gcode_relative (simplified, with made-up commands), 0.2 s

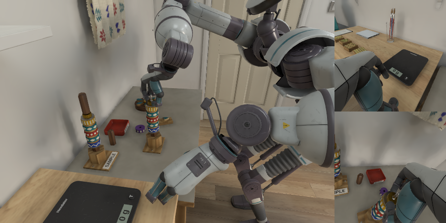R 625 177 215, 8 5 -100, 62 -78 1, 13, tips 24 34 133, 26 80 135, 9 55 80. L 544 557 183, 37 -33 -87, -66 -75 1, 36, tips 23 -19 141, 23 -97 143, 8 -54 93. Camera 516 908 605, 5 -86 -50, -100 -5 -2

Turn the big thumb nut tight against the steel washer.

T1 G91 G1 X0.2 Y0.5 Z-1.0 A0.0 B0.0 C8.7 S13.2
T1 M100 (thumb) -0.7 -6.0 2.0
T1 M100 (index) -1.0 6.1 2.0
T2 G91 G1 X0.1 Y-0.1 Z0.0 A0.0 B0.0 C0.0 S36.1
